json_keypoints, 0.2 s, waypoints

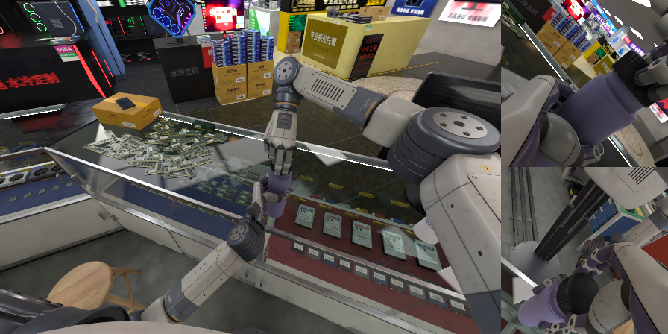R 516 9 1207, -4 1 -100, -100 2 4, 53, tips 15 11 124, 24 78 126, 6 78 126, -10 42 56, -22 42 51. L 529 -3 1106, 67 -74 -7, -75 -67 -2, 45, tips 16 -14 124, 20 -74 125, 4 -74 125, -13 -77 121, -27 -82 108. Head 12 45. Camera 130 17 1566, 69 15 -71, 21 -98 0
{"right": {"points": [520.3, 7.0, 1326.5, 552.0, 8.0, 1205.2, 479.5, 9.2, 1208.0], "thumb": [15.1, 10.7, 124.3], "index": [23.5, 78.1, 125.6], "middle": [6.0, 78.5, 125.7], "ring": [-10.1, 42.0, 56.1], "little": [-22.1, 42.2, 50.6]}, "left": {"points": [449.0, 85.6, 1114.3, 504.8, -25.1, 1105.0, 553.1, 18.2, 1106.3], "thumb": [15.9, -14.4, 123.7], "index": [20.4, -74.3, 125.2], "middle": [3.9, -74.4, 124.8], "ring": [-12.7, -76.7, 121.2], "little": [-27.4, -81.6, 108.3]}, "head": [0.211, 0.785]}

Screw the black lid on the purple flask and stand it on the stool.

{"right": {"points": [519.5, 7.4, 1320.5, 543.4, 12.3, 1199.5, 486.1, 4.2, 1201.7], "thumb": [16.1, 22.3, 123.5], "index": [22.9, 72.0, 125.0], "middle": [6.1, 71.3, 124.3], "ring": [-10.5, 41.4, 56.9], "little": [-21.4, 41.3, 50.9]}, "left": {"points": [448.4, 85.6, 1115.2, 509.5, -20.2, 1105.9, 547.1, 13.4, 1106.8], "thumb": [17.6, -52.7, 113.6], "index": [19.8, -53.3, 121.0], "middle": [4.9, -59.6, 119.3], "ring": [-11.7, -71.3, 120.5], "little": [-26.6, -78.3, 108.5]}, "head": [0.212, 0.785]}
